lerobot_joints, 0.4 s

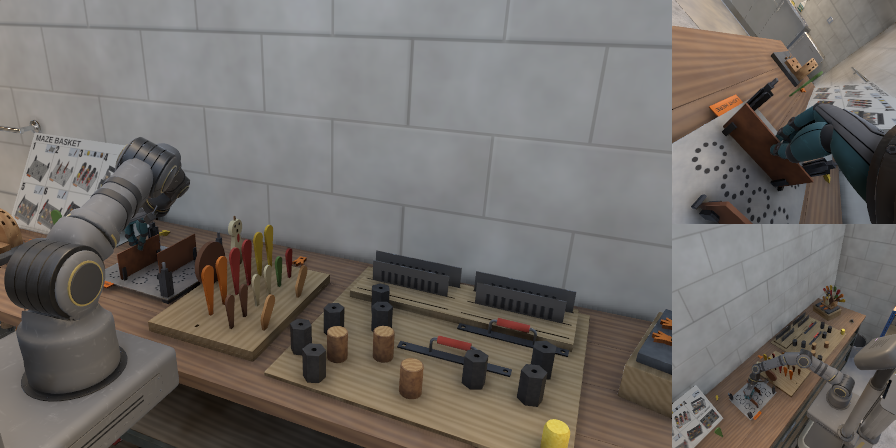R joints -5 62 32 63 16 46 -86, 529 320 84, 2 8 -100, -5 100 8, 0, tips 13 34 105, 18 46 105, 4 45 106. Torso joints 585. Base. Camera -413 -654 657, 84 38 -38, 42 -91 1
{"j1.pos": -5.0, "j2.pos": 62.4, "j3.pos": 31.9, "j4.pos": 63.3, "j5.pos": 16.0, "j6.pos": 46.1, "j7.pos": -85.7, "grip.pos": 0, "thumb_x.pos": 13.4, "thumb_y.pos": 34.4, "thumb_z.pos": 104.7, "index_x.pos": 18.3, "index_y.pos": 45.7, "index_z.pos": 104.9, "middle_x.pos": 4.1, "middle_y.pos": 44.7, "middle_z.pos": 105.7, "t1.pos": 584.7, "forward.pos": 0.0, "left.pos": 0.0, "turn_left.pos": 0.0}

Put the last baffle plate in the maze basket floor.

{"j1.pos": -4.9, "j2.pos": 62.7, "j3.pos": 32.0, "j4.pos": 63.6, "j5.pos": 16.0, "j6.pos": 45.6, "j7.pos": -86.0, "grip.pos": 5, "thumb_x.pos": 13.4, "thumb_y.pos": 31.0, "thumb_z.pos": 104.9, "index_x.pos": 18.3, "index_y.pos": 48.8, "index_z.pos": 105.0, "middle_x.pos": 4.1, "middle_y.pos": 48.2, "middle_z.pos": 105.8, "t1.pos": 584.8, "forward.pos": 0.0, "left.pos": 0.2, "turn_left.pos": 0.0}
